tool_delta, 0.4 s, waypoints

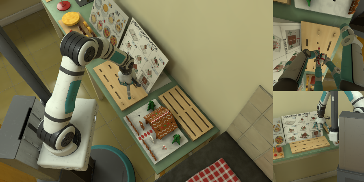R -123 1214 763, -4 100 9, -98 -6 21, 3, tips 0 -9 146, 91 -30 144, 6 8 147, -6 7 147, -93 -30 144. Base. Camera 1370, -5 86 50, 100 6 0

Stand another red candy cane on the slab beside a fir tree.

R524483499505499555497t500512492i498501501m494491493r506490493l500500500 B500500500
